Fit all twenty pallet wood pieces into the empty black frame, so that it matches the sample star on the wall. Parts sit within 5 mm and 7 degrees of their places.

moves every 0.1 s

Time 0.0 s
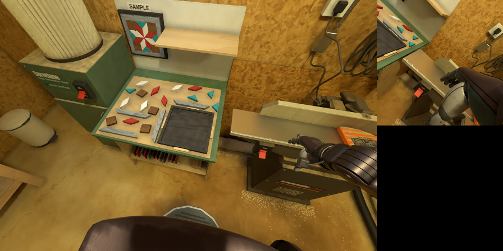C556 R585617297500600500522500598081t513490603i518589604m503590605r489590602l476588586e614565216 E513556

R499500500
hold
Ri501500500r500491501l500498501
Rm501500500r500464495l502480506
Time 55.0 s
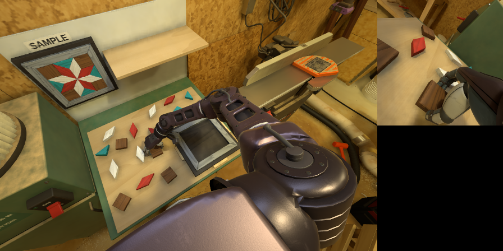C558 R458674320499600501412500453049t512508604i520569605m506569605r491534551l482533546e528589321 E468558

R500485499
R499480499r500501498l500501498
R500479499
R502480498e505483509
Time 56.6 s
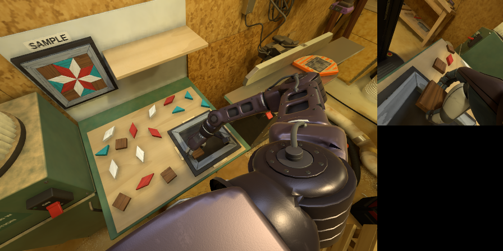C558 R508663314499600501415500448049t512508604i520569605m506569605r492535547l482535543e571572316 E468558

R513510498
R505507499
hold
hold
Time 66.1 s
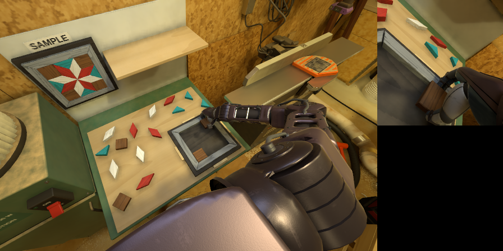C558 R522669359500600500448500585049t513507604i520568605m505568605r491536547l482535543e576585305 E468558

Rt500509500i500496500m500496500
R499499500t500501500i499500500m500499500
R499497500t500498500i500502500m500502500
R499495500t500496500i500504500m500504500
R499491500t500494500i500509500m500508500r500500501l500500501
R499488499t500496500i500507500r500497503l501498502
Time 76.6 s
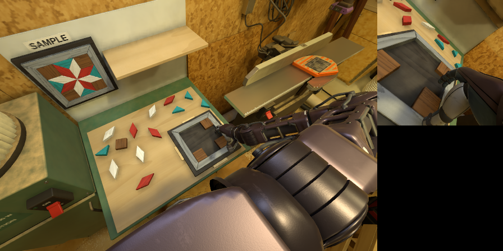C558 R538663331501600500448500585069t513498605i520580605m506580605r492534553l482534547e592568297 E468558

R467493500500503501500r500500504
R450496500500504500500e484529506
R437499499500505500500l500500501e475541508
R430499499500505500500e467547509
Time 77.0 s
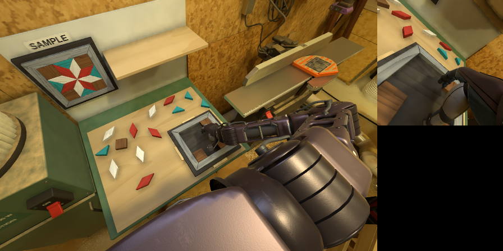C558 R518662331500600500453500588069t513498605i520580605m506580605r492534555l482533550e586578299 E468558

R429500498500505500500e460549508
R429499499501505500500
R430499499501505500500
R429499499500505500500
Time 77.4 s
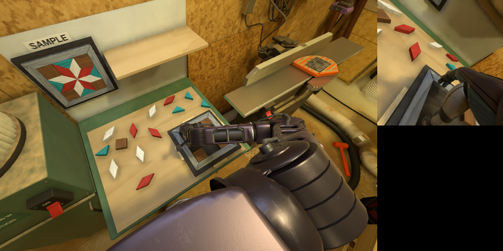C558 R491661330500600500460500591069t513498605i520580605m506580605r492534555l482533550e569597301 E468558

R429499498500505500500
R430499498500505500500e434527503
R430499498501505500500e431520501
R430499499501505500500e429514499
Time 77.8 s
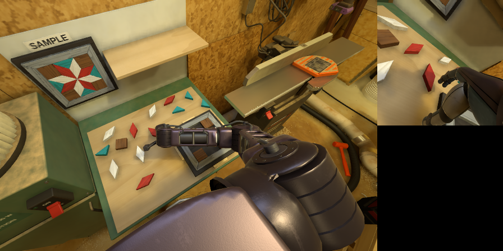C558 R464662330500600500466500594069t513498605i520580605m506580605r492534555l482533550e543608302 E468558

R430500498501505500500e428508495
R430499499500506501500e427502493
R430499499500506501500e427495490
R430499499500505501500
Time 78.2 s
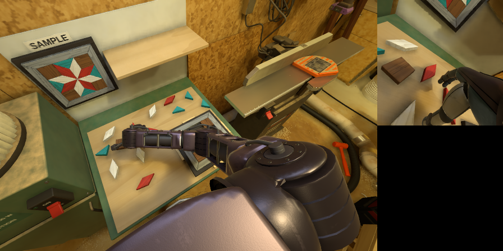C558 R437662330500600500473500596069t513498605i520580605m506580605r492534555l482533550e514610300 E468558

R432499498501505500500e425478486
R443499497501504500500e434472489
R457499498501503501500e447470491
R475499500501502501500e467478494
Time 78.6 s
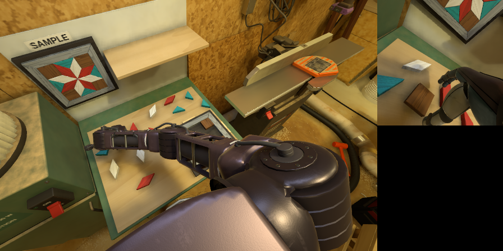C558 R416662329500600500478500598069t513498605i520580605m506580605r492534555l482533550e489600295 E468558

R487499501e481486496
R495500500
hold
hold
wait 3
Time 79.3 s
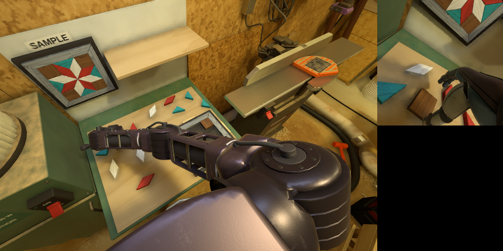C558 R414661329500600501479499598069t513498605i520580605m506580605r492534555l482533550e483596294 E468558

R501500500
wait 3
R500499499
hold
Re503506504
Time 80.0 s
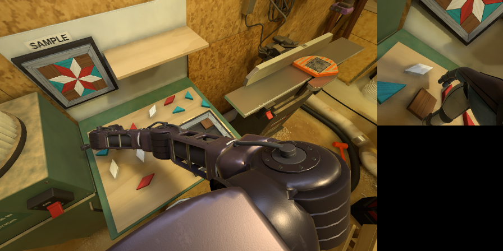C558 R414661330500600501478499598069t513498605i520580605m506580605r492534555l482533550e483596294 E468558

R500499499e505512507
Re506517509
Re506517509
Re505517509
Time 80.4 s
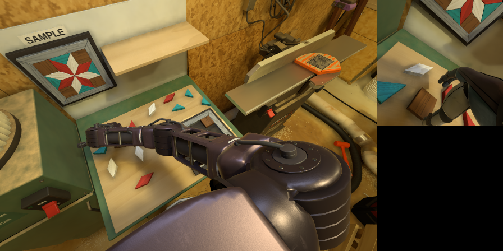C558 R414656330500600501479499598069t513498605i520580605m506580605r492534555l482533550e486596297 E468558

Re504515508
Re503513506
R500500499e501509504
Re501505502
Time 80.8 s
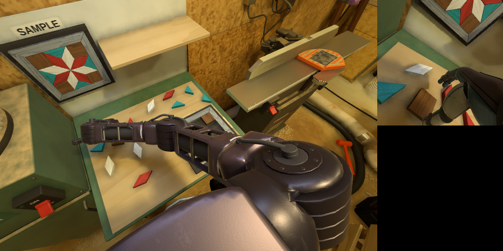C558 R414649330500600501479499598069t513498605i520580605m506580605r492534555l482533550e487595300 E468558

hold
hold
hold
R500515499499501500500t500504500i500495500m500495500e496499497
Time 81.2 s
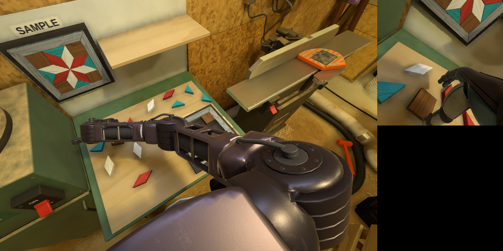C558 R414649330500600501479499598069t513499605i520580605m506580605r492534555l482533550e487595300 E468558

R499528499e491497494
R499528499t500504500i500496500m500495500e490497494
R499518499t499504500i500496500m500495500e493498495
R501512499t499504500i500495500m500495500e495499496
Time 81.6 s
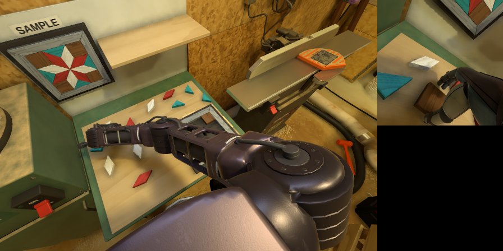C558 R414659330500600500479500598057t513504605i520573605m506573605r492534555l482533550e484594298 E468558

R501509499t500504500m500495500e496498497
R500506499t500503500i500495500m500495500e496498499
Rt500503500i500495500m500495500e497498500
R500501499t500499500i499500500m500499500
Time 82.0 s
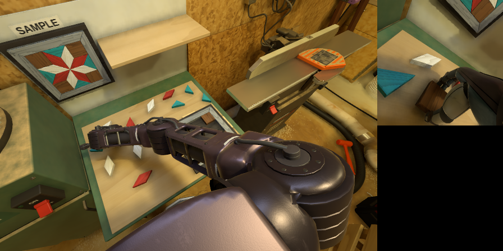C558 R414661330500600500479500598051t512505605i520569606m506569606r492534555l482533550e483593297 E468558

Rt500507500i499498500m500498499r500500499l500500499
Rt501514499i499495499m499495498r500500497l500500498
Rt501518498i500493499m499492498l501500498
Rr500500498l501500498
Rt501517498i500491499m500490498r500500498l501500498
Rr500500498l500500498
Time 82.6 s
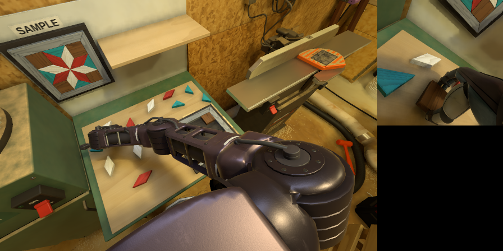C558 R414661329500600500479500598049t513508604i520569605m505569605r492534552l483533547e483593297 E468558

R500498499t500517498r499500498l500500498
R500492499r499500498l500500498e502496507
R500484500e503491514
R500480500m500491499r500501498l500501498
